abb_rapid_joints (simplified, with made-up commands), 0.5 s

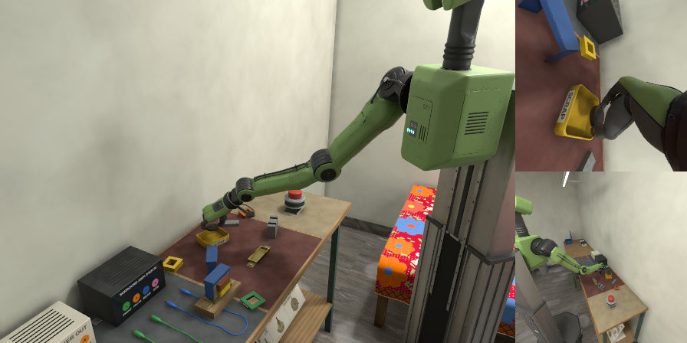R joints 26 21 48 -32 -20, 612 -445 62, 7 -53 -85, 99 13 0, 25, tips 14 19 124, 15 73 125, 6 45 63, -10 43 56. Torso joints 834. Camera 749 790 816, -23 -89 -40, -97 25 -1
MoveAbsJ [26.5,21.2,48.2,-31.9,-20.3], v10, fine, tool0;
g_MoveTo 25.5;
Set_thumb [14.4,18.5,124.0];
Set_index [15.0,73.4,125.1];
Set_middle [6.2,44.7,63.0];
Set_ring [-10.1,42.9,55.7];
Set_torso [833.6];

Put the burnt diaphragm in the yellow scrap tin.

MoveAbsJ [31.5,19.6,32.5,-19.0,-26.8], v150, fine, tool0;
g_MoveTo 10.1;
Set_thumb [15.4,34.2,121.1];
Set_index [16.6,59.3,122.2];
Set_middle [6.2,44.2,63.3];
Set_ring [-10.0,42.5,56.1];
